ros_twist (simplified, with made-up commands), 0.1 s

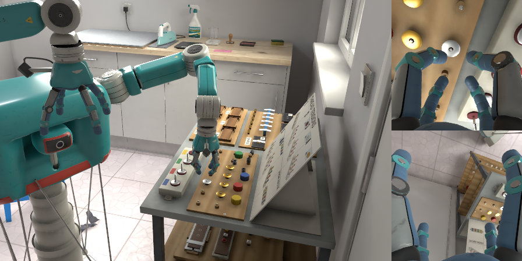R 438 -88 1156, 0 0 -100, 0 100 0, 126, tips 0 -73 123, 72 0 123, 0 72 123, -72 0 123. L 451 323 861, -2 0 -100, -8 -100 1, 38, tips 0 25 123, 25 0 123, 0 -26 123, -25 0 123. Base. Camera 1072 -431 1450, -60 68 -42, 75 67 2

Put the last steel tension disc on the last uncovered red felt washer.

right_twist: {linear: {x: 0.000, y: 0.000, z: 0.000}, angular: {x: 0.00, y: 0.00, z: 0.00}}
right_gripper: {position: 0.126}
right_thumb: {thumb_x: 0.000, thumb_y: 0.000, thumb_z: 0.000}
right_index: {index_x: 0.000, index_y: 0.000, index_z: 0.000}
right_middle: {middle_x: 0.000, middle_y: 0.000, middle_z: 0.000}
right_ring: {ring_x: 0.000, ring_y: 0.000, ring_z: 0.000}
left_twist: {linear: {x: 0.035, y: -0.016, z: -0.104}, angular: {x: 0.00, y: 0.00, z: 0.00}}
left_gripper: {position: 0.037}
left_thumb: {thumb_x: 0.000, thumb_y: 0.000, thumb_z: 0.000}
left_index: {index_x: 0.000, index_y: 0.000, index_z: 0.000}
left_middle: {middle_x: 0.000, middle_y: 0.000, middle_z: 0.000}
left_ring: {ring_x: 0.000, ring_y: 0.000, ring_z: 0.000}
cmd_vel: {linear: {x: 0.000, y: 0.000}, angular: {z: 0.00}}
